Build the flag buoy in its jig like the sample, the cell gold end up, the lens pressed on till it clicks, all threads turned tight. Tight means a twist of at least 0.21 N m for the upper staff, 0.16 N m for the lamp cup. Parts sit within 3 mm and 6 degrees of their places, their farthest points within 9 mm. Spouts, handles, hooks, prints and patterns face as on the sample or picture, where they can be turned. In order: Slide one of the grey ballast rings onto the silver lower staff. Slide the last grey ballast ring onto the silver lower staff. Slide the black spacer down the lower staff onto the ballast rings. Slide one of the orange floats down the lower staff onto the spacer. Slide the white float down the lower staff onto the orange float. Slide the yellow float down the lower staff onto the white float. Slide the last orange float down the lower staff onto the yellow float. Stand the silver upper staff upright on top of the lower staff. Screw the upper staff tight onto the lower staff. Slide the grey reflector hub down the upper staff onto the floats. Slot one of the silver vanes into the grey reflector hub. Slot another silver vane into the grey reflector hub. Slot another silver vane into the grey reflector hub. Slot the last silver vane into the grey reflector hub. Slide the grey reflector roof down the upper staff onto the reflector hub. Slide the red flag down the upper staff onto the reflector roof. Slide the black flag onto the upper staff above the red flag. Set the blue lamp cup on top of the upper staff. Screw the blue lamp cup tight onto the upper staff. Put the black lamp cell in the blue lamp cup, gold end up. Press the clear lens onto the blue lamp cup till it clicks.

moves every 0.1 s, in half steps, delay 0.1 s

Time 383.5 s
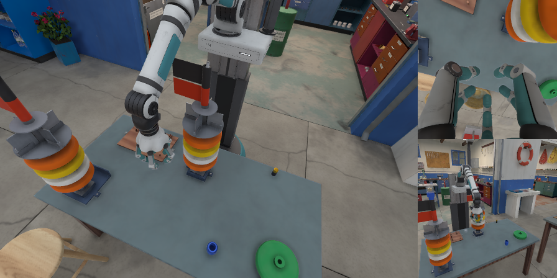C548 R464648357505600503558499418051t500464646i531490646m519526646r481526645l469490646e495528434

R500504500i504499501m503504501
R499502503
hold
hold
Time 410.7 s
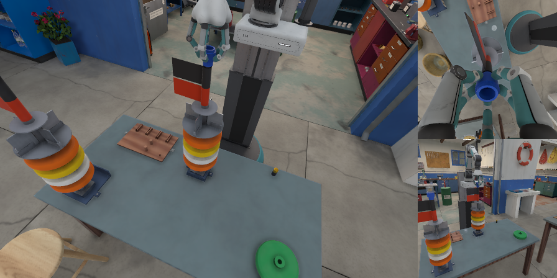C548 R505563397500600500598500483038t500473646i526491645m516521646r484523646l475492646e552465480

R500498504500608500500
R499498503500608500500
R499496503500608500500
R500496504500608500500
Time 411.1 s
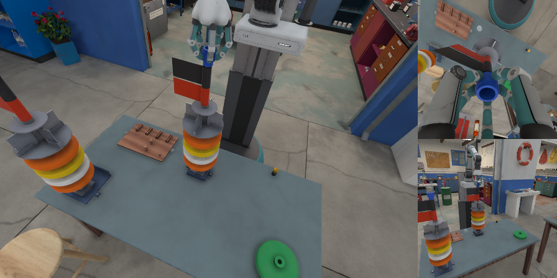C548 R505563397500600500548500413038t500473646i526491645m515521646r484522646l475492646e552465480

R500498504500608500500
R500498504500608500500
R500496504500608500500
R499496503500608500500
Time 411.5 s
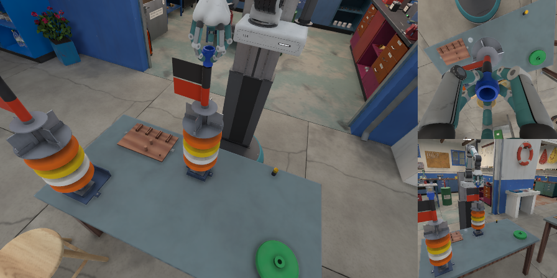C548 R505563397500600500481500402038t500473646i526491645m515521646r484522646l475492646e552465480

R499498503500608500500
R500498504500608500500m494493496l510501496
R500496504499608498500
R500496504499608498500
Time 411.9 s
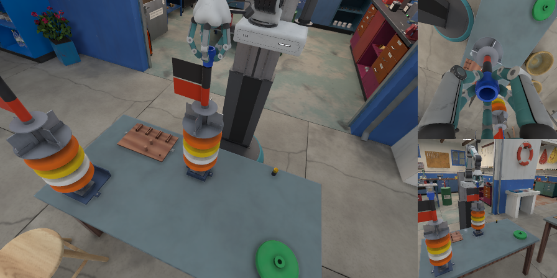C548 R505563397500600500417500444038t500473646i526491645m515521646r484522646l475492646e552465480

R499498503500610500500
R500498504500610500500
R500496504500608500500
R500496504500608500500
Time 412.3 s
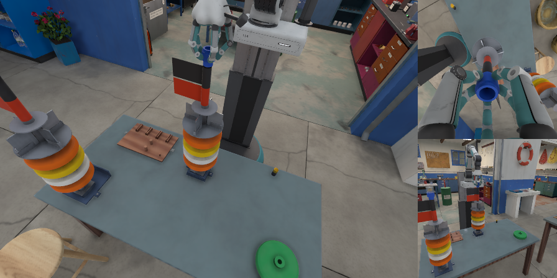C548 R505563397500600500402500521038t500473646i526491645m515521646r484522646l475492646e552465480

R499498503500608500500
R500498504500608500500
R500496504500608500500
R501496502500608500500
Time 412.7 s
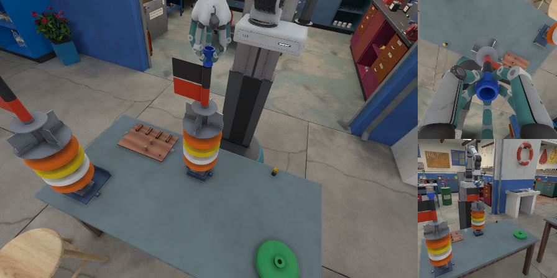C548 R505563397500600500454500589037t500473646i526491645m515521646r484522646l475492646e552465480

R501498502500608500500
R499498503500608500500l509501496
R499496503500580500500t500503498i496502498m497497498r502496498l504501498
R499496503501538502500t500499500i501500500m501500500r501500500l501500500
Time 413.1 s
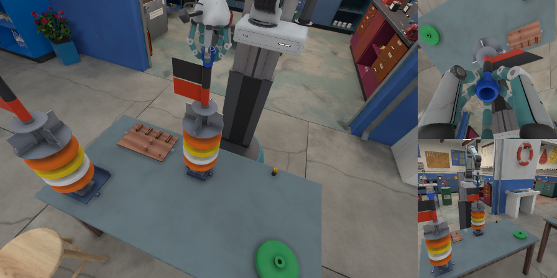C548 R505563397501600500520500598038t500473646i526491645m515521646r484522646l475492646e552465480

Rr500501500l499500500
Ri501500500m500501500
Rt500499500m500501500r499500500l499499500
Rt500498500i501500500m501501500r499501500l499499500
Rt500497500i503499500m502502500r498503500l497499500
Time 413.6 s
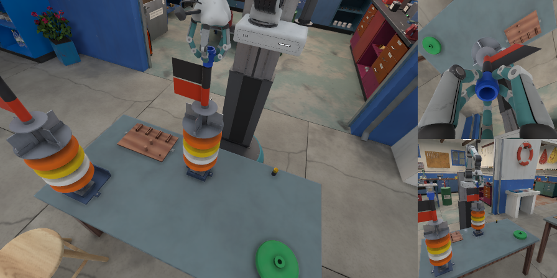C548 R505563397500600500528500596042t500471646i527491646m516523646r483524646l473491646e552465480

hold
R502500504499496498500t500498500m502503500l497499500
R502500504499462498500t500498500i502500500m502503500r499501500l497499500
R500498504500420500500i502500500
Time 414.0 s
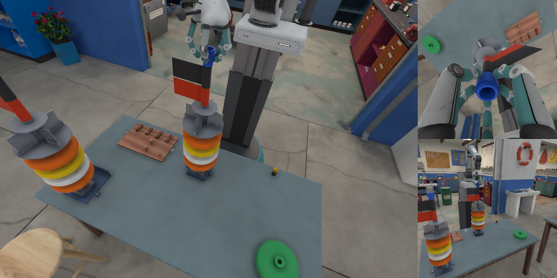C548 R505563397500600500524500597048t500468646i530490646m518525646r481527646l470490646e552465480

R499498503500396500500i502500500
R499498503500392500500t500499501i501499501
R499498503500392500500
R499498503500392500500
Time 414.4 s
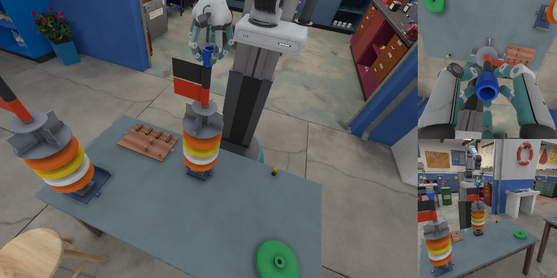C548 R505563397500600501444499583051t500466647i532489646m520527646r480527646l468490646e552465480

R499498503502392499500
R499498503502392499500
R502498504499392498500
R502498504499392498500
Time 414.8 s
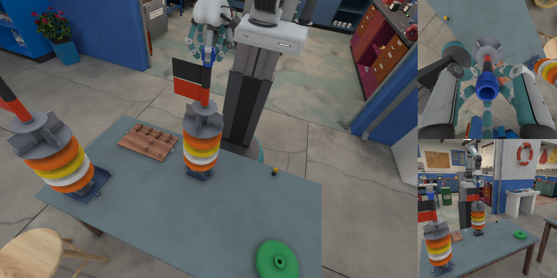C548 R505563397500600501402500518051t500466647i532489647m520527646r480527646l468490646e552465480

R500498504500392500500
R499500503502392499500
R499500503502394499500
R499498503500394500500
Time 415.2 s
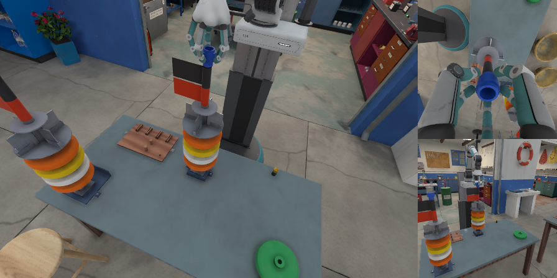C548 R505563397500600501413500451051t500466647i532489647m520527646r480527646l468490646e552465480

R499496503500392500500
R500498504500392500500
R499500503502392499500
R499498503502392499500
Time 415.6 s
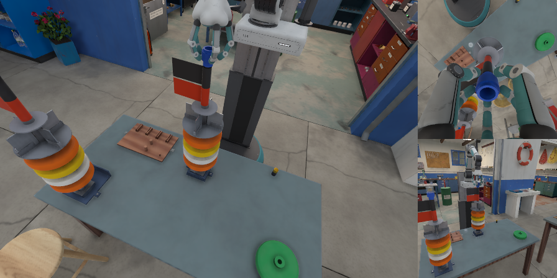C548 R505563397499600501473500404051t500466647i532489647m520527646r480527646l468490646e552465480

R501498502500392500500
R502498504499392498500
R500498504500392500500
R497498503500392500500
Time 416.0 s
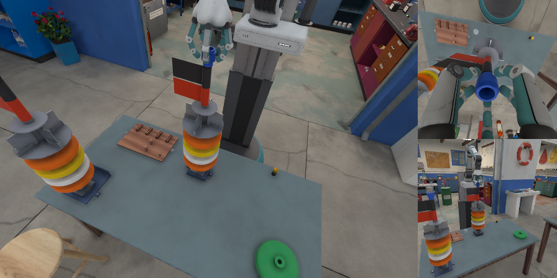C548 R505563397499600500558501419051t500466647i532489647m520527646r480527646l468490646e552465480

R499498503500392500500
R499500503502392499500
R499500503502392499500
R499498503500392500500
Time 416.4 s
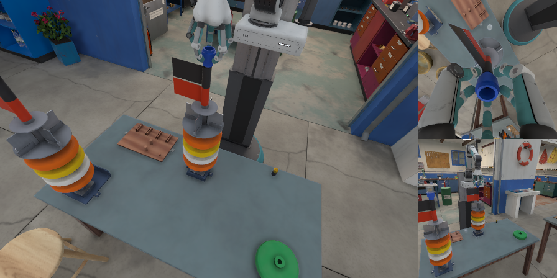C548 R505563397499600500597501475051t500466647i532489647m520527646r480527646l468490646e552465480

R500498504500392500500t500501500i500501500
R502498504500392500500t500505500i496502500m498498501r502498501l503501501
R501498502499392498500t500506500i495502500m498497501r502497501l504501501
R499498503499416498500t500506500m497496500r503496500l505501500
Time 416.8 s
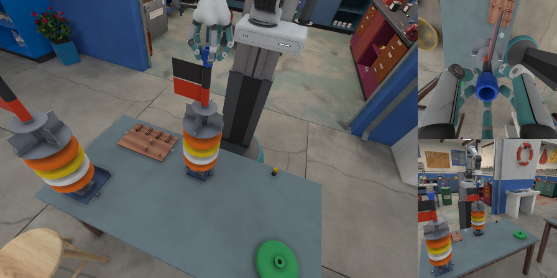C548 R505563397499600500586501551048t500469647i530490647m519526647r481526647l469490647e552465480

R499498503500458500500t500502500
Rt500503498i496501498m497496498r503496498l505502498
Rt500506497i492503496m495493496r505493496l508503496
Rt500508496i490503495m493491495r506491495l510504495
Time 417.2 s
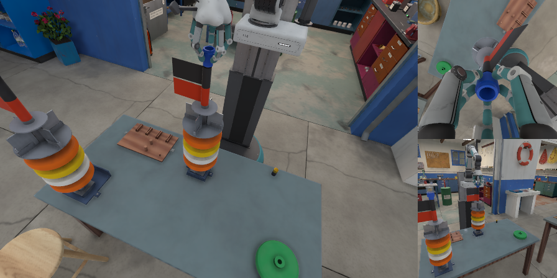C548 R505563397500600500568500574040t500472647i526492646m517523646r484522646l474491646e552465480

R500498504500524500500
R500496504500566500500r505493496l509503496
R500496504500598500500i492503497
R499496503498608501500
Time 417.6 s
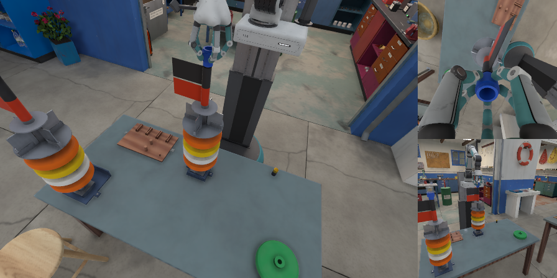C548 R505564397500600500592500540038t500473646i525492645m516522646r485521645l475491645e552465480

R499496503498608501500
R500496504499608498500
R499496503499608498500
R499496503500608500500
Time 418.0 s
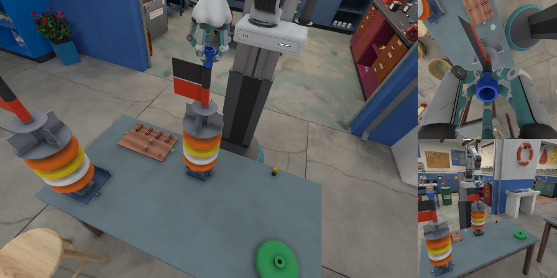C548 R505564397500600500596500472038t500473646i525492645m516522646r485522645l475491645e552465480

R500496504500608500500
R500496504498608501500
R499496503498608501500
R499496503500608500500
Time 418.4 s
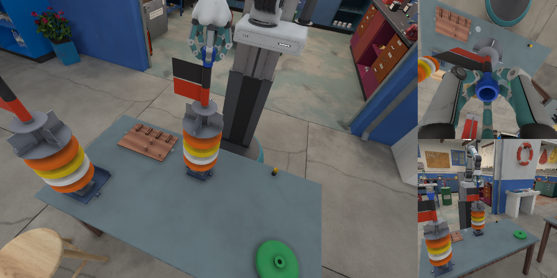C548 R505564397499600499548500412038t500473646i525492645m516523646r485522645l475492645e552465481

R499496503500608500500
R499496503498608501500
R500496504498608501500
R500496504499608498500
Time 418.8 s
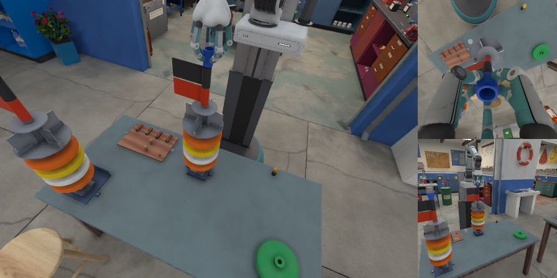C548 R505564397499600500471499404038t500473646i525492645m516522646r485522645l475492645e552465480

R499496503499608498500
R499496503500608500500
R500496504498608501500
R500496504498608501500
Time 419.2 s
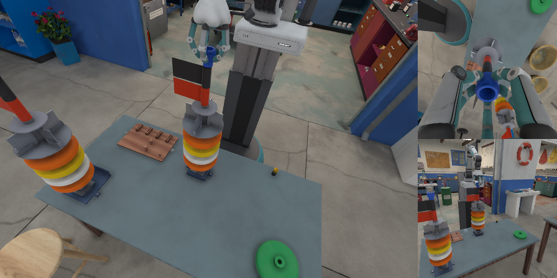C548 R505564397500600500412500453038t500473646i525492645m516522646r485522645l475492645e552465480

R500496504500608500500
R499496503500608500500
R499496503500608500500
R500496504500608500500
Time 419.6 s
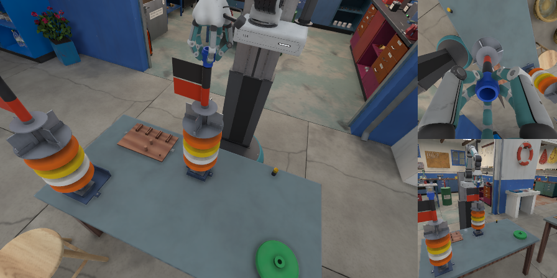C548 R505564397500600500405499530038t500473646i525492645m516522646r485522645l475492645e552465480

R500496504500608500500
R500496504498608501500
R500496504498608501500
R500496504500608500500m494491495r504492496
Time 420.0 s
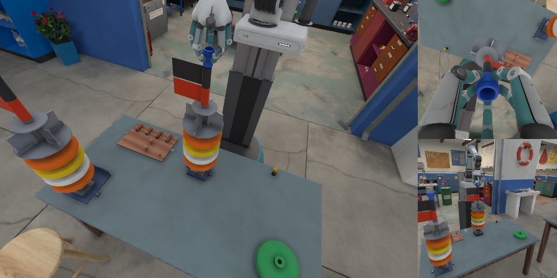C548 R505564397500600500454500589038t500473646i525492645m516522646r485522645l475492645e552465480

R499496503500608500500
R499496503500598500500t500505498i494502497m496494497r503495498l506502498
R500496504500560500500t500501499i498501499m499498499r501499499l502501499
R500496504500522500500t500499500i501500500m500501500r500501500l499500500
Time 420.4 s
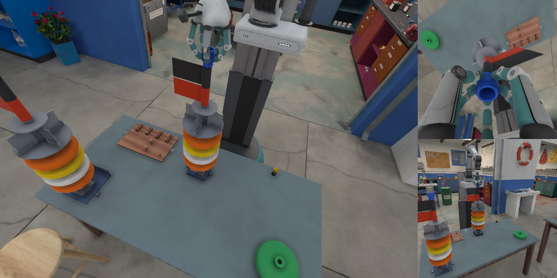C548 R505564397500600500527500596039t500472646i525492645m517522646r485522645l474491646e552465480

Rm500501500
Ri501500500m500501500r500501500
R499498503t500499500i501500500m501501500r499501500l499500500
Rt500497500i503499500m502503500r498503500l497499500
Rt500497500r498502500
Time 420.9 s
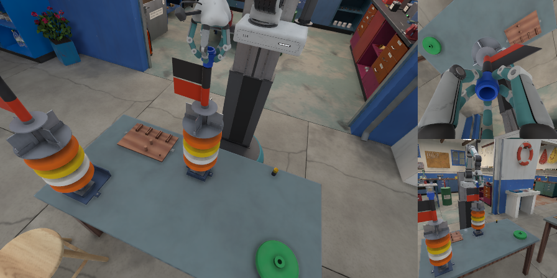C548 R505564397500600500528500596042t500470646i527491646m518524646r484523645l472491646e552465480

Rt500497500i503499500r498502500
R499500503i503499500r498502500l498499500
Ri502499501r498502501l498500501
Rt500499500i502499501m501501501
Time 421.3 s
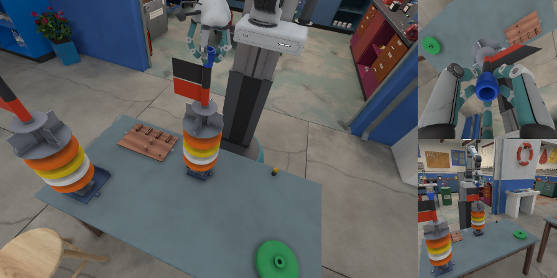C548 R505564397500600500528500596049t500467646i531490646m519526646r481526646l470490646e552465480

hold
Rl499500500
hold
R501498502500474500500
R501498502500430500500
R499498503500402500500
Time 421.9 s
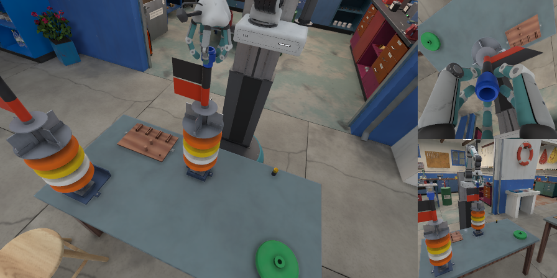C548 R505564397500600500506500600051t500466646i532489647m520527647r480527646l468490647e552465480

R500498504499394498500
R500498504499392498500
R499498503500392500500
R499500503500392500500
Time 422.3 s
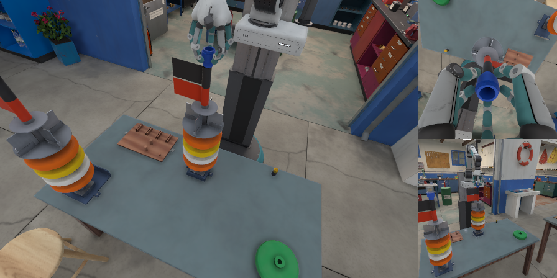C548 R505564397500600500441500581051t500466646i532489647m520527647r480527646l468490647e552465480

R499500503502392499500
R499498503502392499500
R499498503500392500500
R500498504500392500500
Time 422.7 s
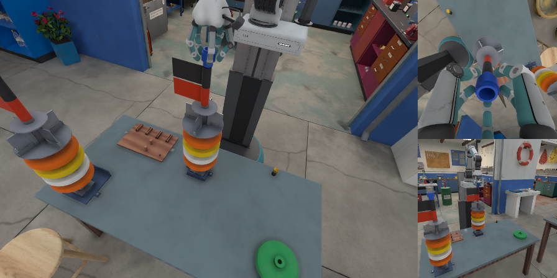C548 R505564397500600501401500515051t500466646i532489647m520527647r480527646l468490647e552465479

R500498504500392500500
R501498502502392499500
R501498502502392499500
R499498503500392500500
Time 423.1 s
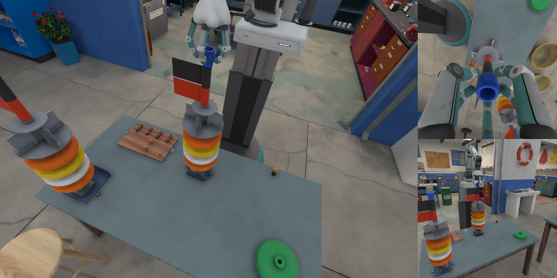C548 R505564397499600501427500432051t500466646i532489647m520527647r480527646l468490647e552465479

R500498504500392500500
R500498504500392500500
R499498503502392499500
R499498503502392499500
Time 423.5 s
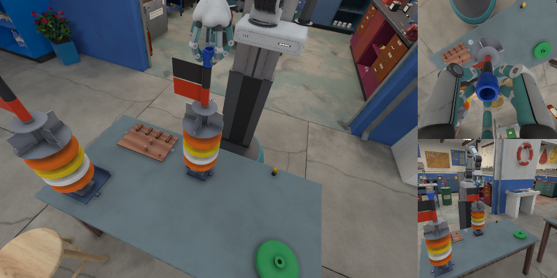C548 R505564397499600501497501400051t500466646i532489647m520527647r480527646l468490647e552465480

R499500503502392499500
R499498503500392500500
R499498503500392500500
R502498504500392500500
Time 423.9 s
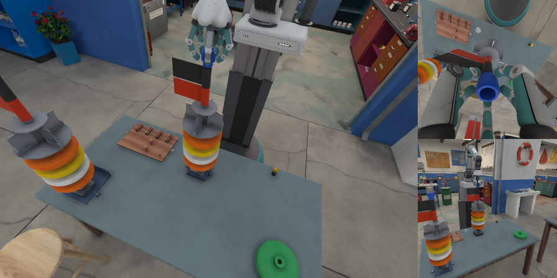C548 R505564397499600500562501421051t500466646i532489647m520527647r480527646l468490647e552465480

R502500504502392499500
R499498503502394499500
R499498503500394500500
R499498503499392498500
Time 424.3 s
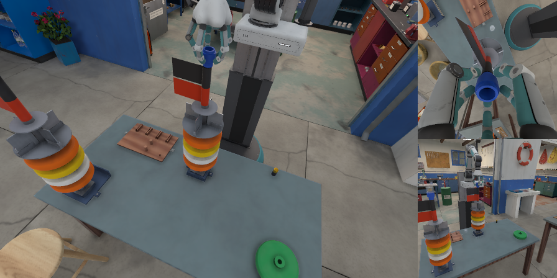C548 R505564397499600500599501488051t500466646i532489647m520527647r480527646l468490647e552465480

R500498504499392498500t500502500i498501500m498497500r501498500l503501500
R500498504500392500500t500504500i495502500m496495500r503496500l505501500
R499498503500404500500t500504500l505501500
R499498503500444500500t500504500i495502500m497496500r503496500l505502500
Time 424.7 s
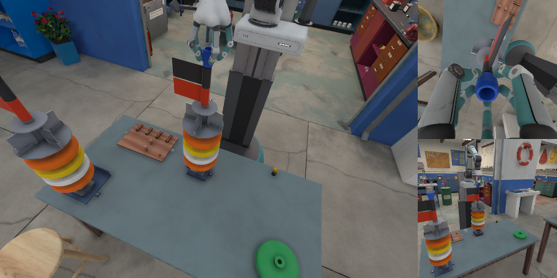C548 R505564397499600500579501562045t500469646i529490647m518524647r482525647l471491647e552465480

Rt500501500i499500500m499498499r500499500l501501500
Rt500503499i495502498m496495498r503496498l505502498
Rt500505497i490503495m494492495r506492495l510503495
R501498502500514500500t500507497i488504494m493490494r507490495l512504494
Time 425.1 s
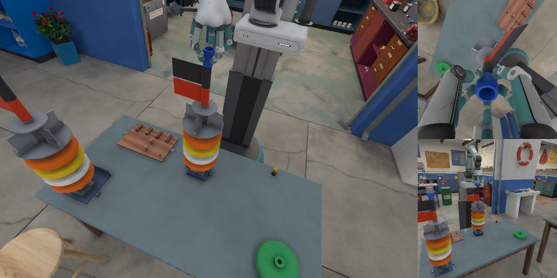C548 R505564397500600500568500573039t500472646i527492646m516521646r483522646l473491647e552465480

R501498502500552500500i489503495
R499498503500588500500r506492496
R499498503498606501500m493492495
R499496503498608501500l511503495
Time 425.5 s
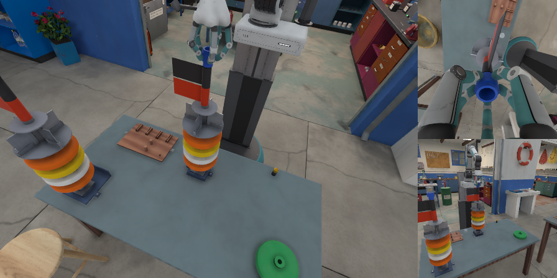C548 R505564397500600500593500537036t500473645i526491646m516520646r484521645l474492646e552465480

R499496503499608498500i489504495
R499498503499608498500
R499498503500608500500
R499496503498608501500
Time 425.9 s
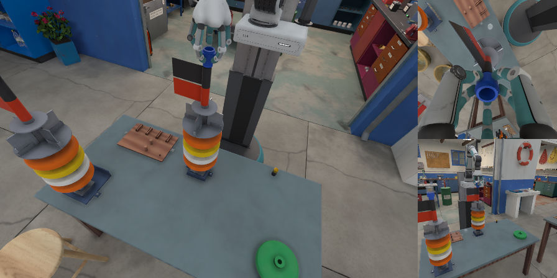C548 R505564397500600500592500460036t500473645i526492646m516520646r484522645l474492646e552465480

R499498503498608501500
R499498503498608501500m492493496l511502496
R499498503499608498500
R497498503499608498500
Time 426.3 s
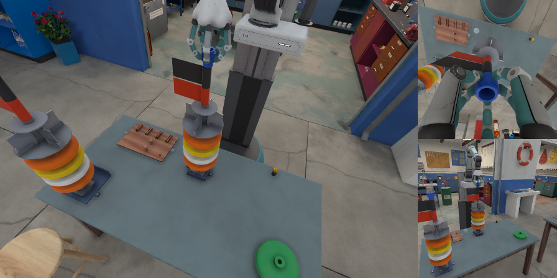C548 R505564397499600500536500407036t500473645i526492646m515520646r484521646l474492646e552465480

R498498505500608500500
R500498504498608501500
R500498504498608501500
R500498504497608499500
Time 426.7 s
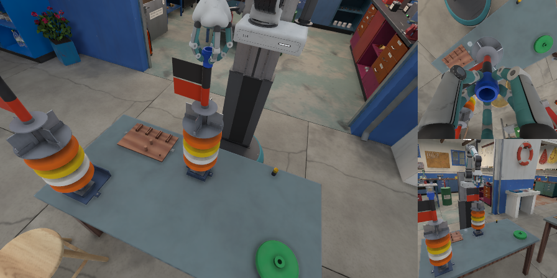C548 R505564397499600500459499409037t500473645i526492646m515521646r484521646l474492646e552465480

R499498503499608498500
R500498504500608500500
R500498504500608500500
R500498504498608501500
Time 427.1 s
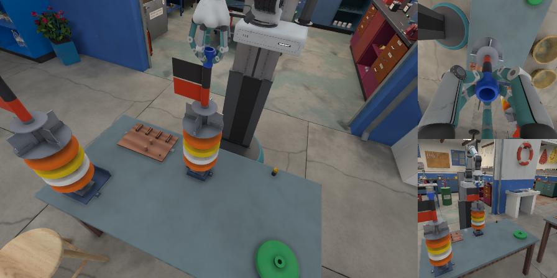C548 R505564397499600500406499465037t500474645i526492646m515521646r484521646l474492646e552465480

R500498504498608501500
R500498504498608501500
R499498503500608500500
R499498503500608500500
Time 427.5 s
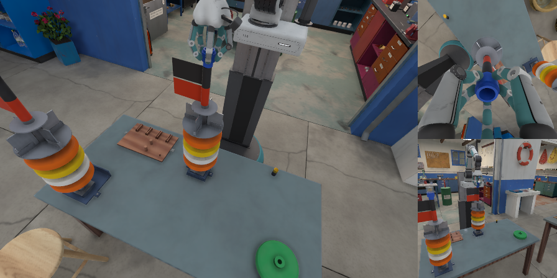C548 R505564397499600500410499543037t500473645i526492646m515521646r484521646l474492646e552465480

R500498504498608501500
R500498504498608501500
R500498504498608501500
R499498503500608500500
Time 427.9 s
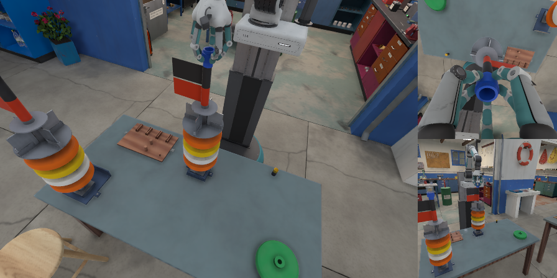C548 R505564397499600500467500594036t500473645i526492646m515521646r484521646l474492646e552465480

R501498502500604500500t500504498i491503496m493494496r505493496l510502496
R501498502498572501500t500502499i496501498m497497498r502497498l504501498
R499498503498532501500t500499500i501500500m501500500r500501500l499500500
hold
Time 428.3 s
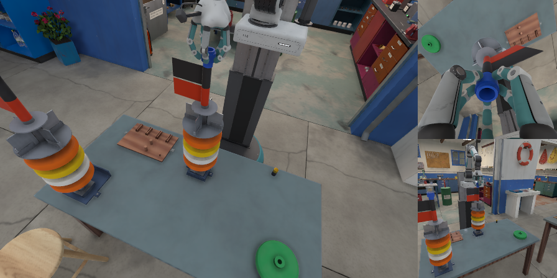C548 R505564397499600500527500596038t500473645i526492646m516521646r484522646l473492646e552465480

R499498503t500499500m500501500r500501500
Rt500499500i501500500m500501500r499500500l500499500
Rt500498500i502499500m501502500r498502500l498499500
Rt500497500i503499500m502503500r498502500l496498500
Rt500498500
R502498504500476500500t500498500i502499500m502504500r499502500
